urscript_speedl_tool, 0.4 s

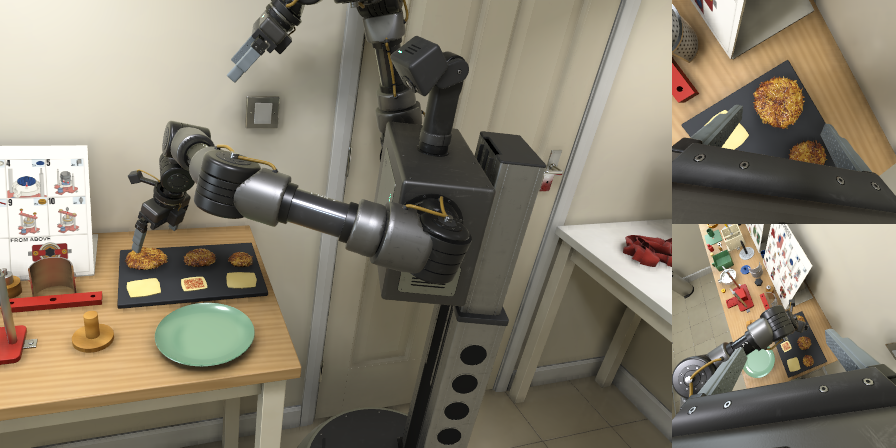R -167 264 1115, -62 78 -4, -10 -3 99, 110. L -350 687 1145, -31 93 21, 46 -5 89, 110. Base. Camera 778, 5 47 88, 99 -11 0

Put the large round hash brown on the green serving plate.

speedl(in_tool([0.000, 0.000, 0.000, 0.00, 0.00, 0.00]), a=5) # right
rq_move(0) # right
speedl(in_tool([0.001, -0.015, 0.018, 0.07, 0.02, 0.00]), a=5) # left
rq_move(0) # left
set_base([0.000, 0.000, 0.000])
